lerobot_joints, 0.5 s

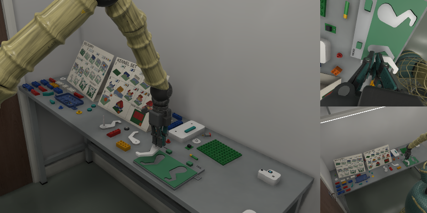R joints 143 30 -15 107 -26 -32 98, 636 -545 92, 0 0 -100, -96 27 0, 6. Torso joints 632. Base. Camera -354 -1053 781, 80 41 -43, 47 -88 3
{"j1.pos": 143.5, "j2.pos": 30.3, "j3.pos": -15.2, "j4.pos": 106.9, "j5.pos": -26.4, "j6.pos": -31.7, "j7.pos": 97.6, "grip.pos": 6, "t1.pos": 632.4, "forward.pos": 0.0, "left.pos": 0.0, "turn_left.pos": 0.0}

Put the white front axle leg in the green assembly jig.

{"j1.pos": 141.6, "j2.pos": 30.6, "j3.pos": -15.7, "j4.pos": 106.3, "j5.pos": -25.7, "j6.pos": -30.2, "j7.pos": 98.1, "grip.pos": 0, "t1.pos": 632.4, "forward.pos": 0.0, "left.pos": 0.0, "turn_left.pos": 0.0}
